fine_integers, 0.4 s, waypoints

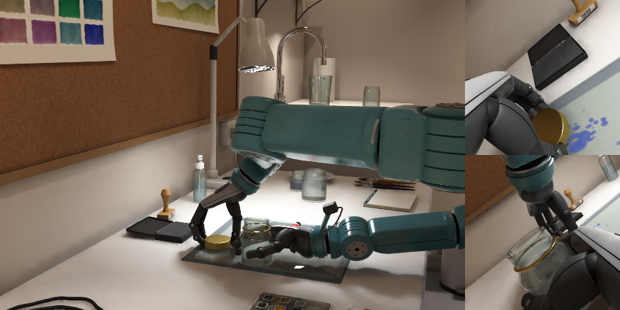R 574 299 37, -8 97 -21, 100 9 0, 34, tips 16 21 122, 21 73 124, 5 68 124. L 701 304 20, 0 0 -100, -56 -83 0, 50, tips 16 -13 125, 21 -78 125, 4 -79 125. Camera -363 756 424, 89 -41 -18, -41 -91 1
57392,29902,3663,-12907,-14078,-10471,3410,1597,2126,12249,2067,7294,12393,518,6777,12398,70066,30407,2022,-30000,9174,-27,4969,1607,-1339,12450,2133,-7761,12520,388,-7855,12544

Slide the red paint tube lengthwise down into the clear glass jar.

57392,29906,3680,-12912,-14088,-10465,1885,1977,5245,11348,1996,5574,12116,521,5408,11722,70051,30405,2014,-30005,9174,-20,5377,1601,-1184,12444,2150,-8031,12529,375,-8113,12553
